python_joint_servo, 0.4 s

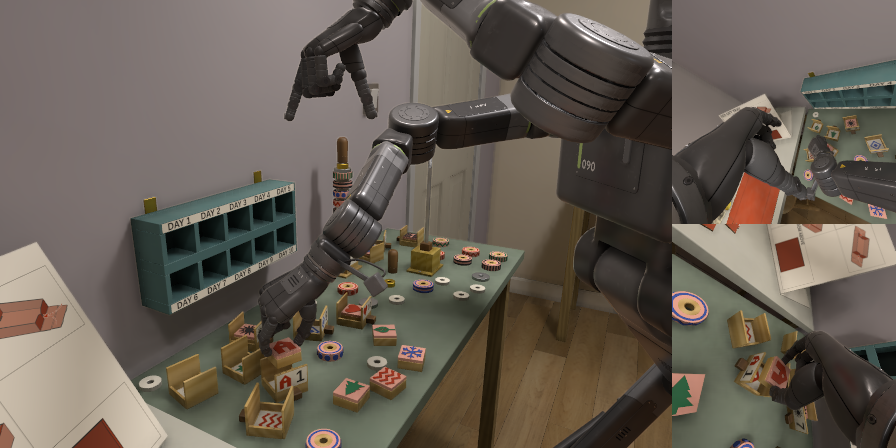R joints 87 1 -114 60 53 -52 53, 623 20 82, 12 -28 -95, 92 40 0, 24, tips 15 19 124, 16 73 125, 6 45 63, -10 43 56, -22 42 51. L joints 102 13 -64 81 61 -103 59, 541 22 450, 0 0 -100, -100 0 0, 72, tips 15 12 123, 15 -105 124, 6 -43 74, -10 -40 66, -21 -39 59. Torso joints 308. Base. Camera 641 731 499, -14 -95 -29, -99 15 -1
right.servo_j([1.511, 0.011, -1.987, 1.045, 0.930, -0.899, 0.924])
right.gripper.move(0.024)
right.move_thumb(0.015, 0.019, 0.124)
right.move_index(0.016, 0.073, 0.125)
right.move_middle(0.006, 0.045, 0.063)
right.move_ring(-0.010, 0.043, 0.056)
right.move_little(-0.022, 0.042, 0.051)
left.servo_j([1.785, 0.229, -1.115, 1.415, 1.060, -1.806, 1.021])
left.gripper.move(0.072)
left.move_thumb(0.015, 0.012, 0.123)
left.move_index(0.015, -0.105, 0.124)
left.move_middle(0.006, -0.043, 0.074)
left.move_ring(-0.010, -0.040, 0.066)
left.move_little(-0.021, -0.039, 0.059)
torso.move(0.308)
base.move(0.000, 0.000, 0.000)

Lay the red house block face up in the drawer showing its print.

right.servo_j([1.445, -0.030, -2.032, 0.962, 0.891, -0.847, 0.952])
right.gripper.move(0.010)
right.move_thumb(0.016, 0.034, 0.121)
right.move_index(0.016, 0.060, 0.122)
right.move_little(-0.021, 0.041, 0.051)
left.servo_j([1.784, 0.229, -1.116, 1.416, 1.059, -1.805, 1.022])
left.move_index(0.016, -0.106, 0.124)
